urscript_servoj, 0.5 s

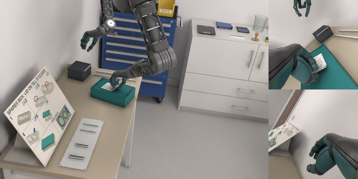R joints 15 72 -104 121 83 55 -45, 207 -175 229, 45 39 -80, 69 41 59, 23, tips 15 27 125, 24 66 125, 6 66 125, -10 40 66. L joints -23 38 -77 101 103 44 -89, 48 34 86, 18 -12 -98, -79 57 -22, 11, tips 15 -33 124, 24 -59 125, 6 -59 125, -10 -41 60. Torso joints 680. Base. Camera 351 1560 1017, -22 -83 -52, -97 21 9
servoj([0.2575, 1.2650, -1.8107, 2.1187, 1.4410, 0.9522, -0.7909]) # right
rq_move(193) # right
set_thumb([0.015, 0.027, 0.125]) # right
set_index([0.024, 0.066, 0.125]) # right
set_middle([0.006, 0.066, 0.125]) # right
set_ring([-0.010, 0.040, 0.066]) # right
servoj([-0.4078, 0.6593, -1.3436, 1.7712, 1.7932, 0.7706, -1.5528]) # left
rq_move(225) # left
set_thumb([0.015, -0.033, 0.124]) # left
set_index([0.024, -0.059, 0.125]) # left
set_middle([0.006, -0.059, 0.125]) # left
set_ring([-0.010, -0.041, 0.060]) # left
set_torso([0.680])
set_base([0.000, 0.000, 0.0000])

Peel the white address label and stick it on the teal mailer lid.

set_middle([0.006, 0.066, 0.126]) # right
set_ring([-0.010, 0.040, 0.067]) # right
servoj([-0.3483, 0.5959, -1.2940, 1.8848, 2.4942, 0.9158, -2.1423]) # left
rq_move(201) # left
set_thumb([0.015, -0.027, 0.125]) # left
set_index([0.024, -0.063, 0.126]) # left
set_middle([0.006, -0.063, 0.126]) # left
set_ring([-0.010, -0.040, 0.065]) # left
